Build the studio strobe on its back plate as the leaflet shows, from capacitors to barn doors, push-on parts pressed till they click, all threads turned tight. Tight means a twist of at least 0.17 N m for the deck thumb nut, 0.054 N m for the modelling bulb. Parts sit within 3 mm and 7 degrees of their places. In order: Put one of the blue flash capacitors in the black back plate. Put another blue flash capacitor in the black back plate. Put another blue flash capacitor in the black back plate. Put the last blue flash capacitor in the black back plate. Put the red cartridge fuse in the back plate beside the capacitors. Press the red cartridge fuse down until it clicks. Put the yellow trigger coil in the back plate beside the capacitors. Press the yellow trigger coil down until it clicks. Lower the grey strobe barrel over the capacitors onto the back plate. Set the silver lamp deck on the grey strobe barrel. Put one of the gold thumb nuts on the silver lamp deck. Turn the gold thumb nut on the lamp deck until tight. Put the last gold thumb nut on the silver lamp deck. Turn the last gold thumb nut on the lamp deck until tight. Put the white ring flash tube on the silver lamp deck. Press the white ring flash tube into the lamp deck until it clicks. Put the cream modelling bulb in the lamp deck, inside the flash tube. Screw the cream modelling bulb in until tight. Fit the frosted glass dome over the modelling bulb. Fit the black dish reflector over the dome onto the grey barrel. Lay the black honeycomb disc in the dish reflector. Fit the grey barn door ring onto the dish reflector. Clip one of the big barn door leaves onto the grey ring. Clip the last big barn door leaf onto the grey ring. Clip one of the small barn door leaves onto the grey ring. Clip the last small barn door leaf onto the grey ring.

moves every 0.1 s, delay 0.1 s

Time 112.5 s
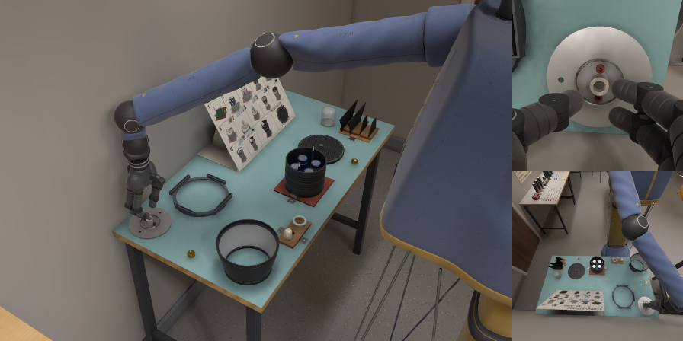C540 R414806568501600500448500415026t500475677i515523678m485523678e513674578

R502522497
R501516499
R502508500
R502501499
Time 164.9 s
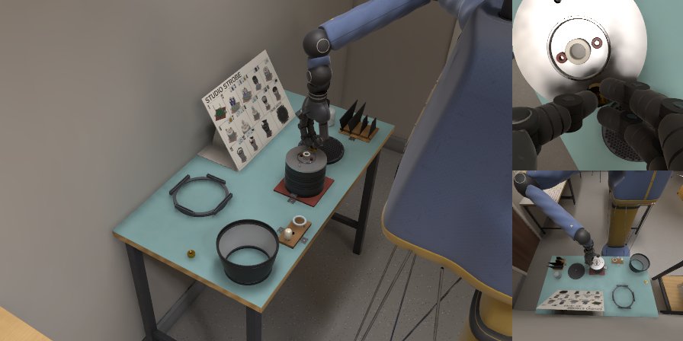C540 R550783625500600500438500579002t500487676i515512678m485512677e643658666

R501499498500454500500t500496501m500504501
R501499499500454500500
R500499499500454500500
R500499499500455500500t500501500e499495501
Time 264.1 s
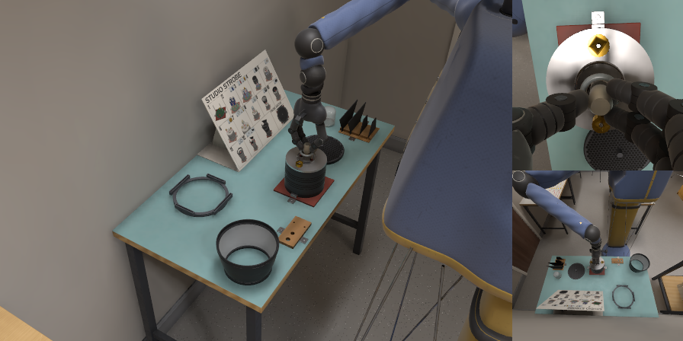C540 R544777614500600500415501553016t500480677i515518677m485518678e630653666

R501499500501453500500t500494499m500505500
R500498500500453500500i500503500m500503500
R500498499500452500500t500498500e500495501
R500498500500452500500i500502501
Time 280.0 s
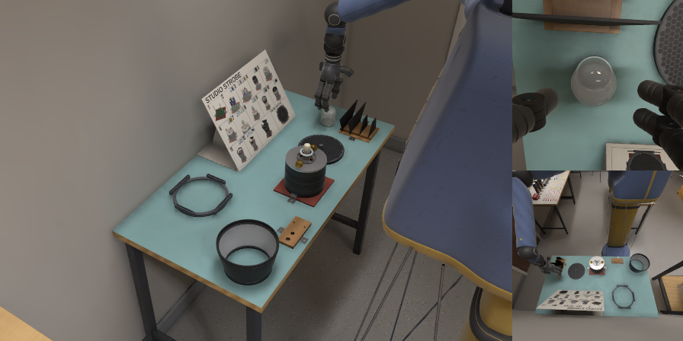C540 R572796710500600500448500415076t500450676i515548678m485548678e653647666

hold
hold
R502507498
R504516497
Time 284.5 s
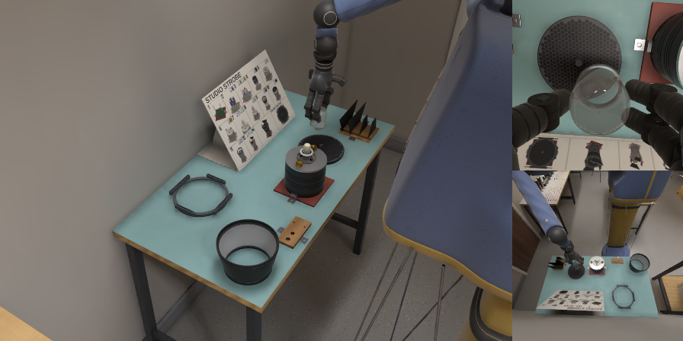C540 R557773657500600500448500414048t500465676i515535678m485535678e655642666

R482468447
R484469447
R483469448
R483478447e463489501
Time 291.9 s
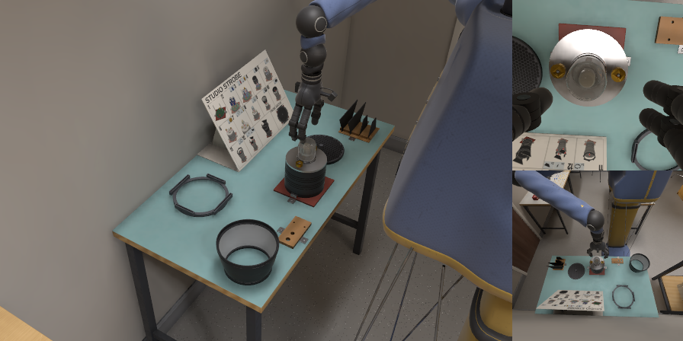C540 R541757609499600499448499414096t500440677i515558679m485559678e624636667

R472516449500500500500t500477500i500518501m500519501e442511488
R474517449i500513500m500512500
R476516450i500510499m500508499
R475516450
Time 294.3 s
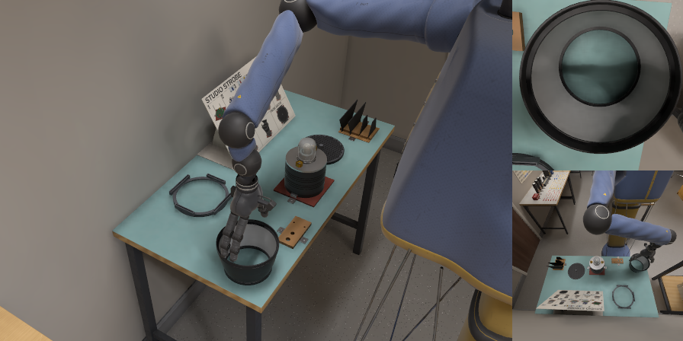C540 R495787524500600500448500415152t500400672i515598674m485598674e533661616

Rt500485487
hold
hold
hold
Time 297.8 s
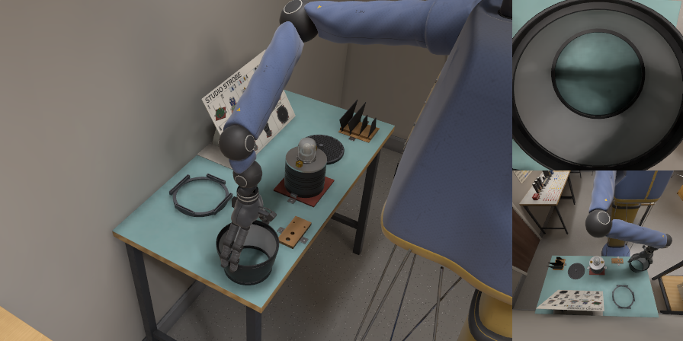C540 R495797523500600500448500415152t500399671i515600673m485600673e534667615

R510464517
R518463530
R523464540
R525467544e538472541
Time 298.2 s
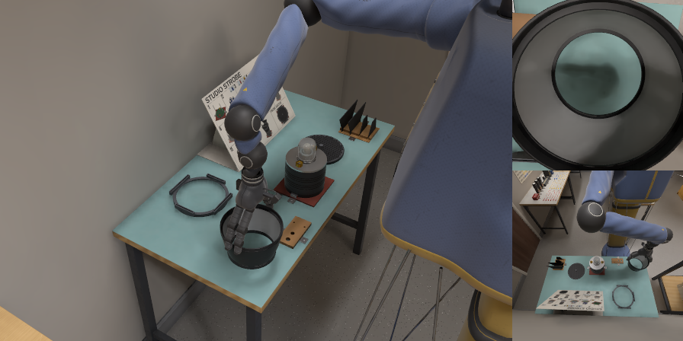C540 R500783531499600500448500415152t500399671i515600673m485600673e539657624

R525469545e541470540
R525469544
R525468544500500499500
R524468545
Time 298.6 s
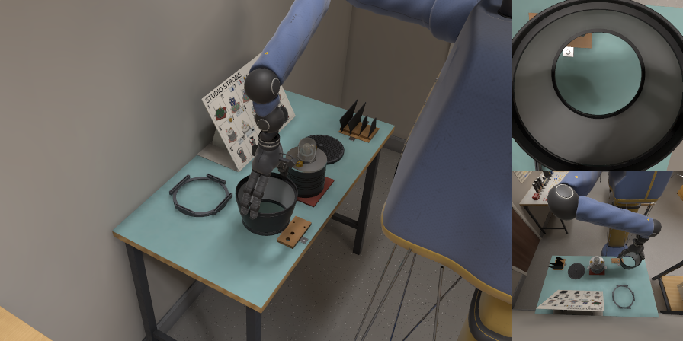C540 R511770552499600500448499414152t500399671i515600673m485600673e557645641

R525469545e554474532
R525469545e555474529
R525469544500500500500
R524468545e561478522
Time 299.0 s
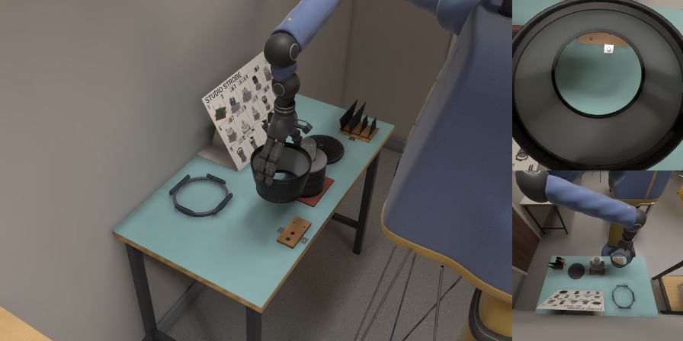C540 R521756572499600499448499414152t500400671i515600673m485600673e581633655

R525468544e560477518
R524469544
R524469544
R524471544m500469510e561486509
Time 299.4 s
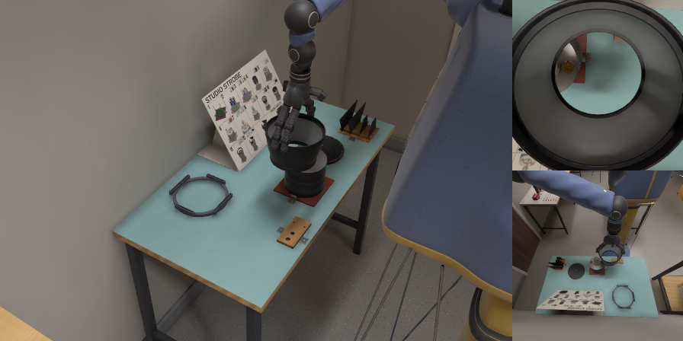C540 R532743593498600499448498414152t500399671i515600673m485600673e608624664

R524483543e554482505
R521499538e544490503
R512525523e523509503
R504548507501500500500e501523502
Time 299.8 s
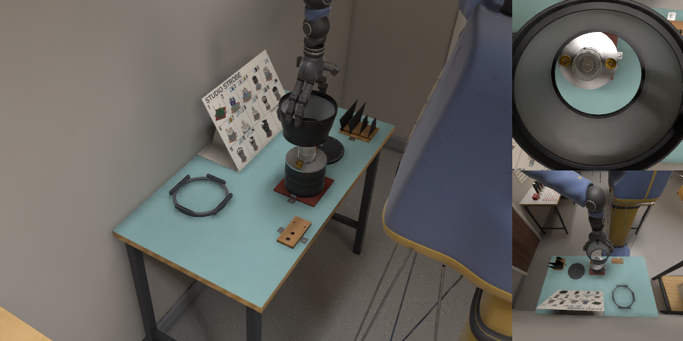C540 R543736613498600499448498414152t500399671i515600673m485600673e632618667

R500552500e491527501
R500545498e493523501
R501533497e498525501
R502521497
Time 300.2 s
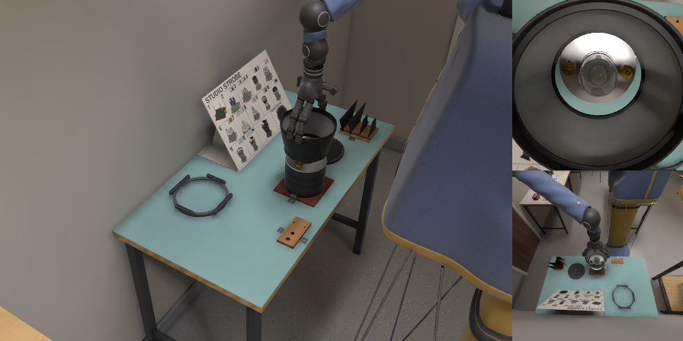C540 R543758615499600499448499414152t500399671i515600673m485600673e629628667

R502510498
hold
hold
hold
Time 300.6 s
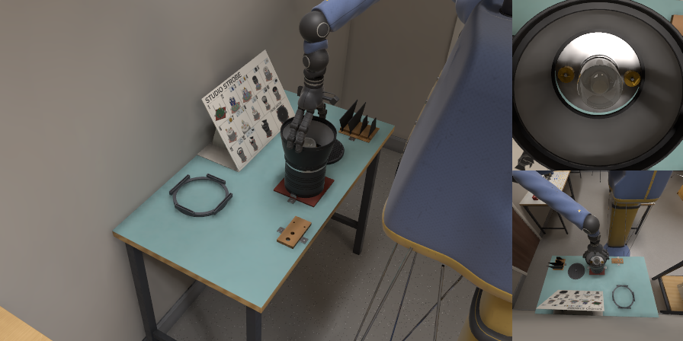C540 R544764615498600499448499414152t500399671i515600673m485600673e629633667

hold
R500498498
R500498498
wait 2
R500499498
R500502499499500500500
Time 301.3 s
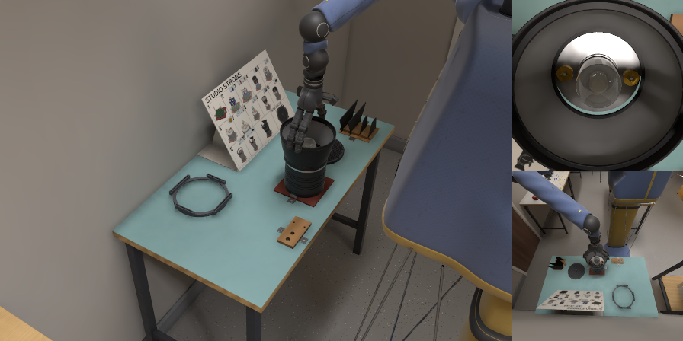C540 R544764615498600499448499414152t500399671i515600673m485600673e629633667

R500503499
R501498498500500500500
R501498499
hold
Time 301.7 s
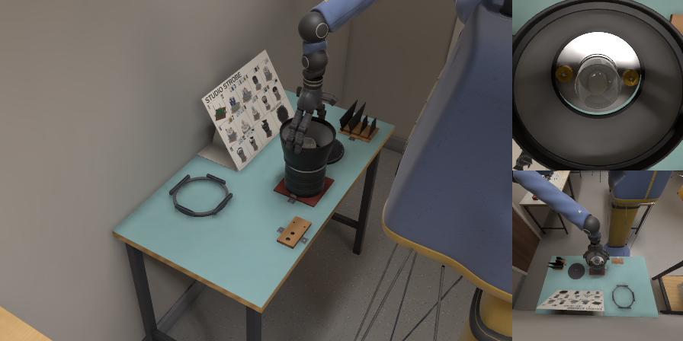C540 R543764615499600499449499414152t500399671i515600673m485600673e628633667

hold
hold
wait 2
R501498498
R501499498t500535511m500468510
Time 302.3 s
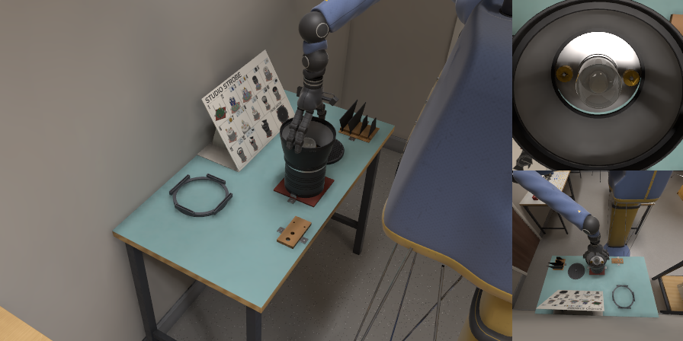C540 R544764615498600499448498414152t500399671i515600673m485600673e629633667

hold
R500499499
R500499499
hold
hold
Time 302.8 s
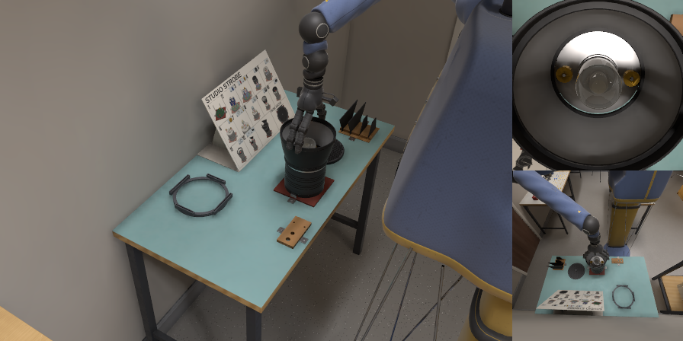C540 R544765615498600499448498414152t500399671i515599673m485599673e629633667

hold
hold
R501499499
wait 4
R501500498
R501502498
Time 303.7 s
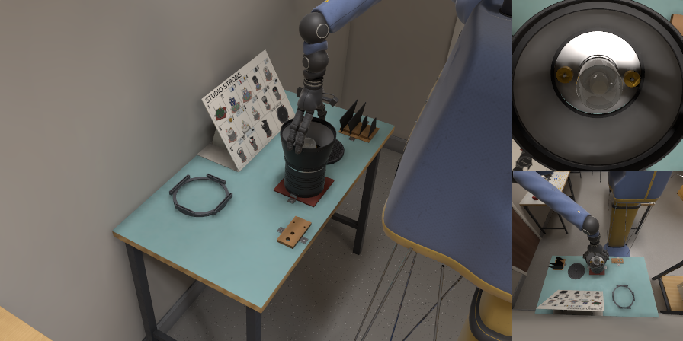C540 R544765615498600499448498414152t500399671i515599673m485599673e629634667

R500503499
R500502499
R501502499
R501498499
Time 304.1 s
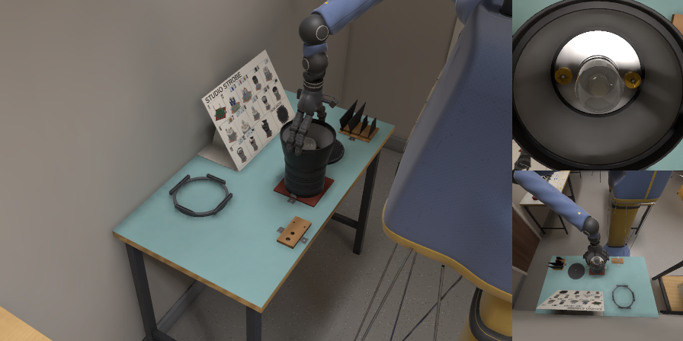C540 R544767615498600498449498414152t500399671i515599673m485599673e629634667

hold
hold
hold
hold
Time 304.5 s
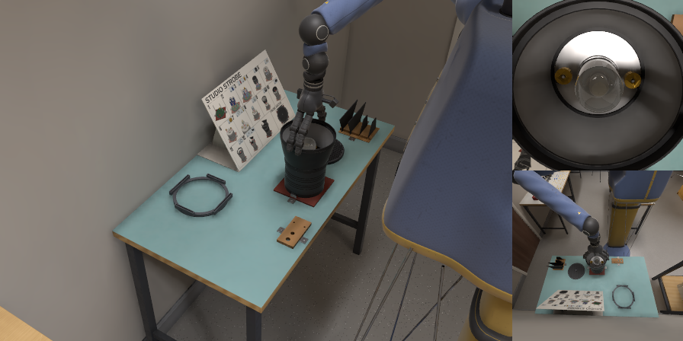C540 R544767615498600498449498414152t500399671i515599673m485599673e629635667

hold
R501500499
R500502499
R500504499t500536512i500474509
R501506499
R501508499
R500508499t500537512i500471510m500471510
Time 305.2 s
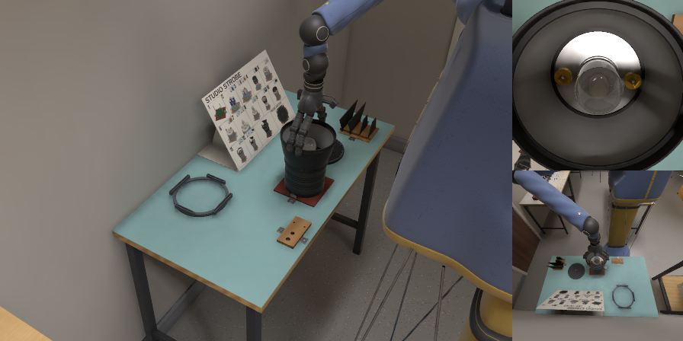C540 R544767615498600499448498414152t500399671i515599673m485600673e629635667

R501508500
hold
hold
hold
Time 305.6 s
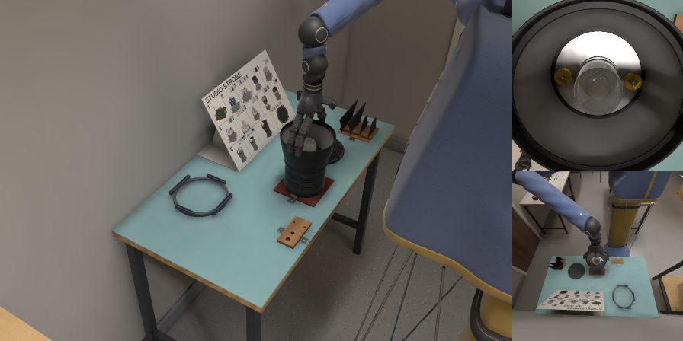C540 R544768615499600500448499414152t500399671i515600672m485600672e627635667

R501502501t500518507i500486506m500485506
R501498501t500499500i500500501m500499500
R500497501t500498499i500501499m500501499
R500495500498500501500t500496498i500501499m500502499
R501490499t500496497i500501498m500502498
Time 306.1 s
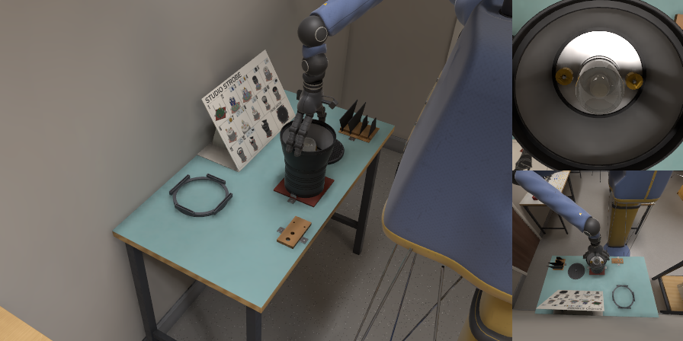C540 R544767615499600500449499414152t500398671i515604671m485603670e628635667

R501485498t500492494i500506495m500506495
R500485497t500492494i500508494m500507494
R500489497i500506495
R500494498m500503498
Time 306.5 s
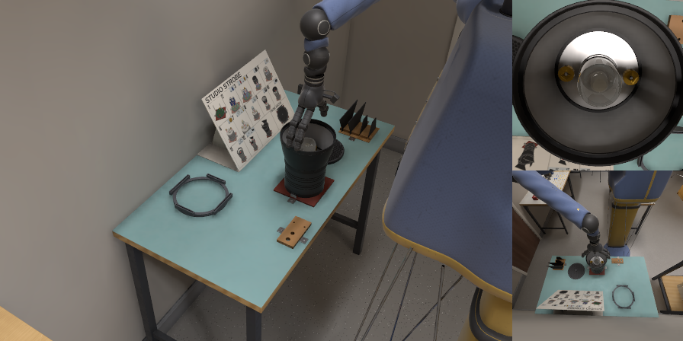C540 R544762615498600498448498414152t500390665i515609666m485609666e631633667

hold
Rt500499499
hold
R501497499t500505504i500497503m500495504
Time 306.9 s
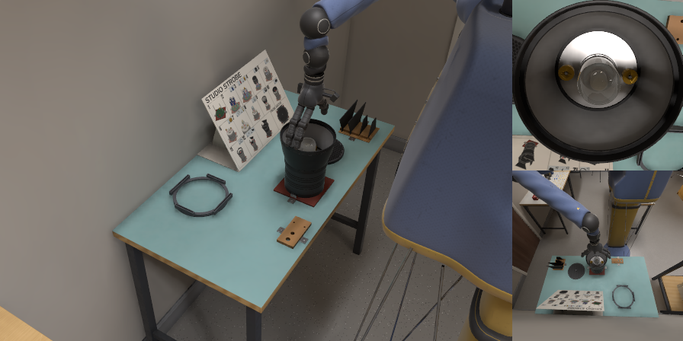C540 R544761615498600498448498414152t500389663i515610664m485611664e631633667

R503489506t500512509i500489509m500487510
R506483516i500489509m500487509
R513486533t500512508i500487509m500486509
R520492548501500499500t500512506i500486507m500486506e539494499
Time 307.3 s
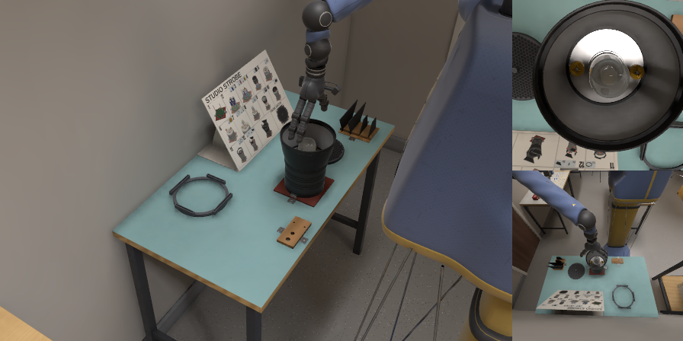C540 R546757621498600498449498414152t500399671i515602672m485600673e635631668

R522496555t500511504i500485505m500488504e539494498
R521497556t500509502i500487503m500489502e537497497
R521497556501501499500t500504501i500490501m500488501
R521499554i500487500m500487500
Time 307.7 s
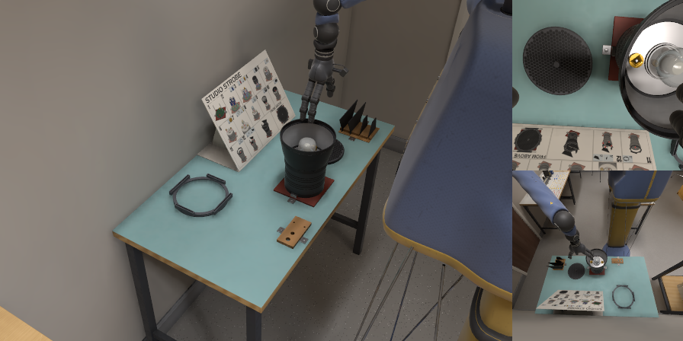C540 R555755646499600498449498414151t500412676i515585678m485585678e653629667

R519512548t500502500i500488500m500488500
R515527539502500499500t500510500i500488500m500488500
R509543523t500512500i500488500m500488500e492512502
R502554506t500511500i500488500m500487500e484515502
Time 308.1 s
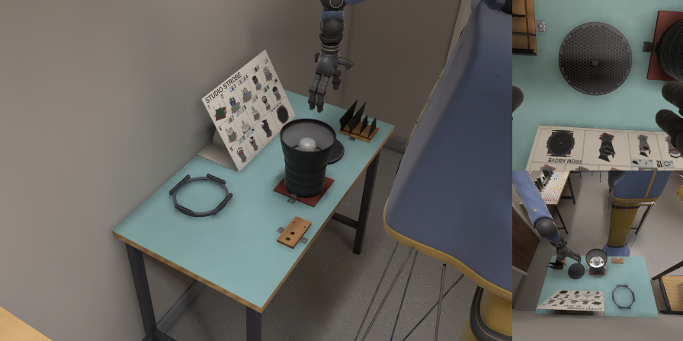C540 R562762665500600499448499414135t500415677i515572678m485572678e661632666

R500559499t500509500i500488500m500488500e481522502
R500558497t500509500i500488500m500488500e478522502
R501555497t500509500i500488500m500488500e479523501
R501547497t500510500i500488500m500488500e483522500
